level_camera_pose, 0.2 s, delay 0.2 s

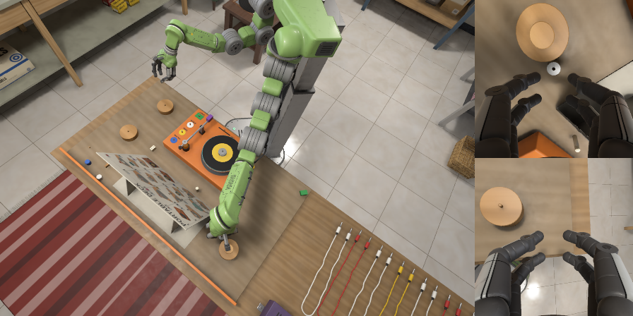R -282 1006 910, -37 91 -19, -76 -18 63, 26, tips 18 -22 147, 18 21 147, -18 21 147, -18 -22 147. L 35 1037 172, 0 100 0, -98 0 -21, 37, tips 18 27 147, 18 -27 147, -18 -27 147, -18 27 147. Base. Camera 1114, 9 90 43, 100 -10 0
R429751478463591481424482563026t500500500i500500500m500500500r500500500 L509759293500600500402500479037t500500500i500500500m500500500r500500500 B500500500

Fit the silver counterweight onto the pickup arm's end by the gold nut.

R429751477463591481424482563026 L509765293500600500402500479038t500501500
